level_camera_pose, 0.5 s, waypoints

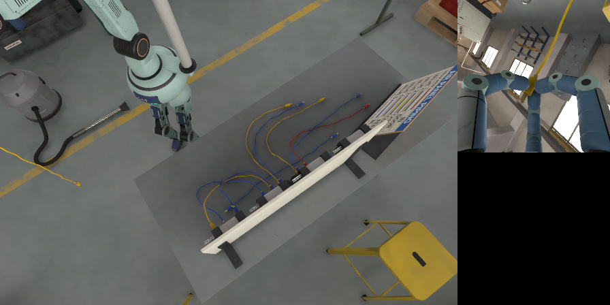R -752 563 347, -35 43 -83, 92 1 -38, 9, tips 0 -15 132, 9 5 130, -11 7 133. Base. Camera 2083, -8 93 36, 100 8 0
R312641337465543417592501462009t500500500i500500500m500500500 B500500500

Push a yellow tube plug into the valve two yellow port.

R311633333464537415592501461000t500503499m503495497
